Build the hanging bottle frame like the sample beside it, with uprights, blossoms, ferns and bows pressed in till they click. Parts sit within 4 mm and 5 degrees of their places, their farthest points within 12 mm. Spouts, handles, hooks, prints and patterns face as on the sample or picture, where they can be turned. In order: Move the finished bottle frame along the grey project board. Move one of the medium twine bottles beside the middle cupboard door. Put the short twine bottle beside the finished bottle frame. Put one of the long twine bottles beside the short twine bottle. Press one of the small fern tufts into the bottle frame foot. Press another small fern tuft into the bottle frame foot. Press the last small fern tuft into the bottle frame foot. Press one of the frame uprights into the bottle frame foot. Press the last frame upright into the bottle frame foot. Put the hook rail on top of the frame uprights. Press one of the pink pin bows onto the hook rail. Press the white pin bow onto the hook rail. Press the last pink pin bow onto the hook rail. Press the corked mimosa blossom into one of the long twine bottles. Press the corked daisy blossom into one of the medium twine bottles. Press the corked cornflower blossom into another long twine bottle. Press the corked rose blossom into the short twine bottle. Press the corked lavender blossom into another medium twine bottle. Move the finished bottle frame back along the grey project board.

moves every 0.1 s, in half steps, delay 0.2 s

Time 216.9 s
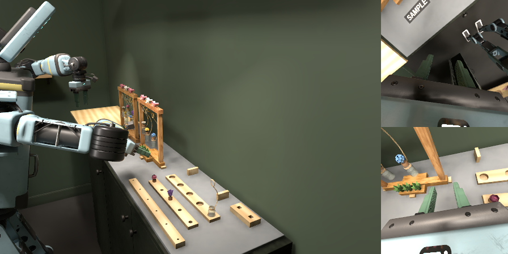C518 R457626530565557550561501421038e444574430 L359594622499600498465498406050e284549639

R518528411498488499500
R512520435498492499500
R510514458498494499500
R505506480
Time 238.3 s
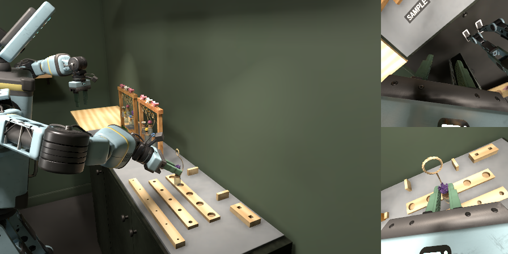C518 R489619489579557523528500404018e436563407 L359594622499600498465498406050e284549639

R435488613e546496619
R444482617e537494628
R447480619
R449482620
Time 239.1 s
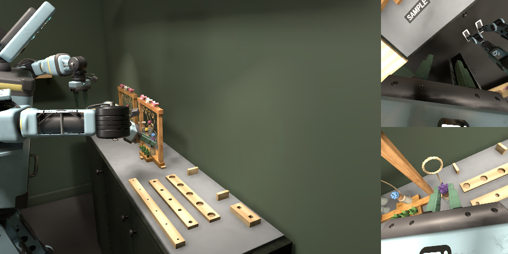C518 R464611539579557523528500404018e446562461 L359594623499600498465498406050e284549639

R480494544
R492496521
hold
hold
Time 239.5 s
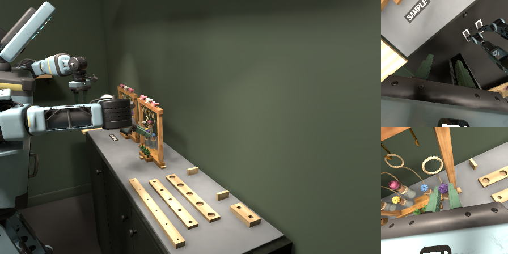C518 R458609553579557523528500404018e444561472 L358594623499600498465498406050e284549639

hold
hold
R510498507
R522496513
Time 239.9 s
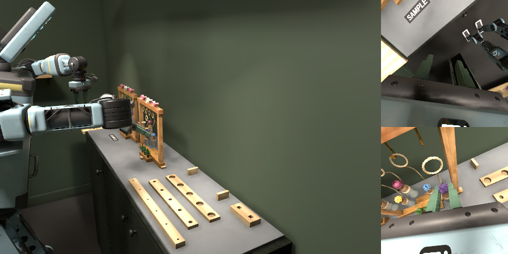C518 R458608553579557524528501404018e444561472 L359594622499600498465498406050e284549639

R529494519501502498500
R529494519
R527496518
R526498515
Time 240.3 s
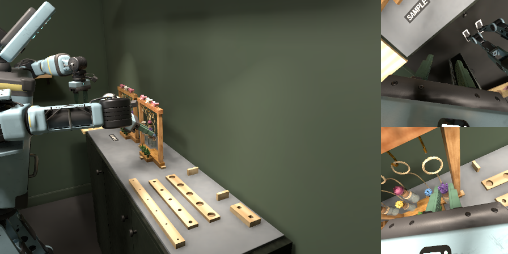C518 R463608556580556523527501404018e443561474 L359594622499600498465498406050e284549639

R519504512
R512510508
R505514503
R502514501
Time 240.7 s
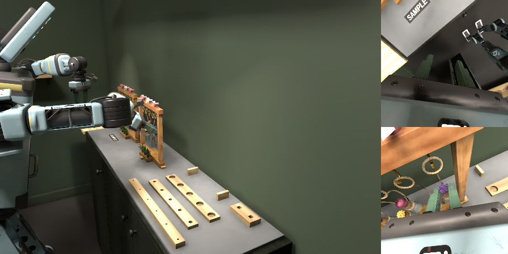C518 R468608559580556523527501404018e443561475 L359594622499600498465498406050e284549639

R500510500
hold
hold
R500502500
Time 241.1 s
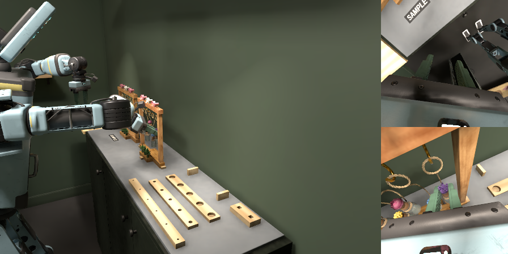C518 R468610559580556523527501404018e443562475 L358594622499600498465498406050e284549639

R502502501499500502510
R501502503499500502508
R496502503500500500500
R484498496
R470498492
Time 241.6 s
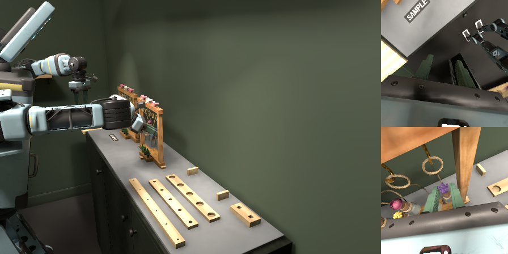C518 R468610559579556523527501404026e443563475 L359594622499600498465498406050e284549639

R460498487
R453496481500500500524
R462484468
R479468452
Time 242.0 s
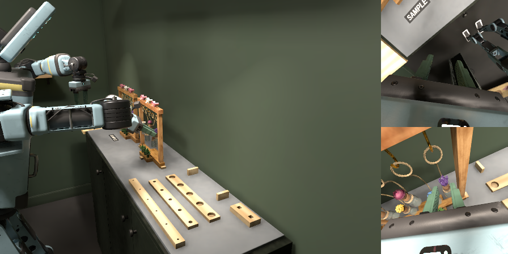C518 R461610557580556523527501404026e443563475 L358594622499600498465498406050e284549639

R496450431
R508436417e514454418
R512430410
R512428408
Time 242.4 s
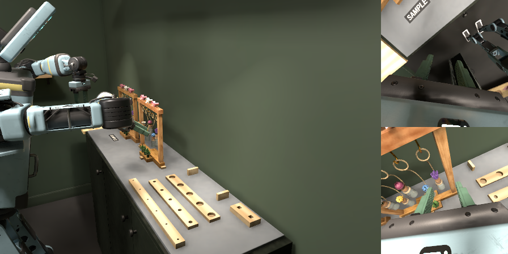C518 R457601545580556523528501404050e446556462 L359594623499600498465498406050e284549639

R513428406498500499500
R513426406
R513426406
R512428408
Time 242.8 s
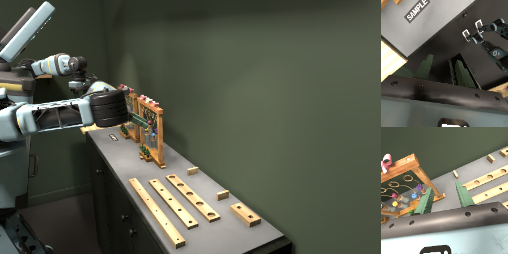C518 R459586525579556523528501404050e445548440 L359594623499600498465498406050e284549639

R512428408499502497500
R512428410
R510436418e458488410
R508446430
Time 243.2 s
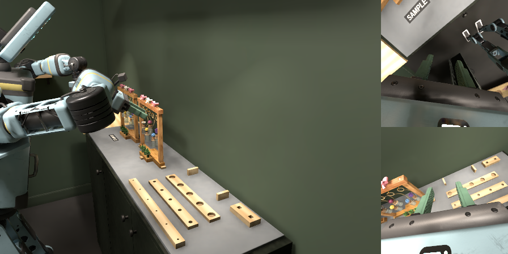C518 R461570505580555523527500404050e438544417 L359594622499600498465498406050e284549639

R507460450
R504474469
R503488486
R502496496
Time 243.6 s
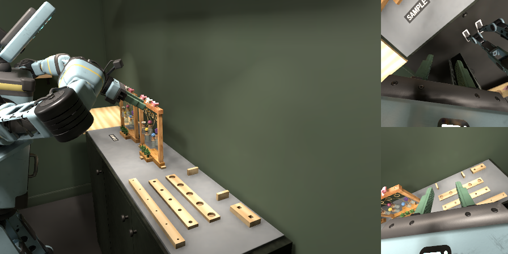C518 R463559491580556523527501404050e432544405 L358594622499600498465498406050e284549639

hold
hold
L513492506
L530482515
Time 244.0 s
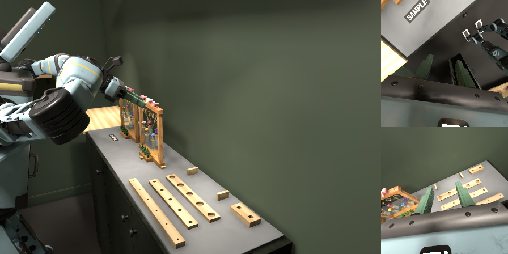C518 R463558490580556523527501404050e431544404 L359594623499600498465498406050e284549639

L552468526
L572456536
L589444542e583454495
L599440547e594448486
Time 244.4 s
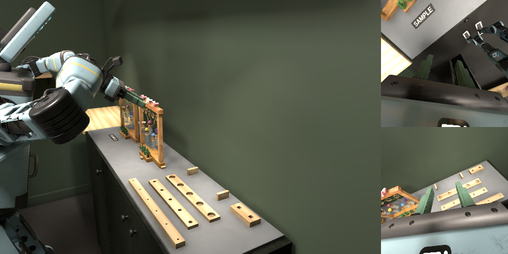C518 R463558490580556523527501404050e431544404 L369587628499600498465498406050e294544639

L602438551500502500500
L600442550500506500500
L595452547501520498500
L589462545502534496500
